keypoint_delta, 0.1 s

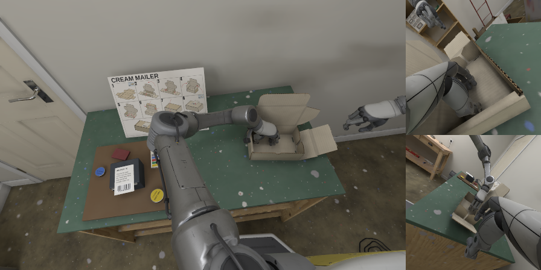R 545 674 431, -23 97 2, -97 -23 4, 30, tips 14 19 122, 16 83 124, 7 48 80, -11 43 71. L 234 804 464, 2 100 9, -100 1 3, 43, tips 14 -22 133, 25 -82 135, 6 -80 135, -11 -83 131. Base. Camera 823, -5 84 54, 100 6 0

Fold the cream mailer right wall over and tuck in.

R500501501505501500497499500t499496504i500505505m499500508r500499503 L499514499501499501492501501t500498500i500503501m500499500r500500500 B500500500
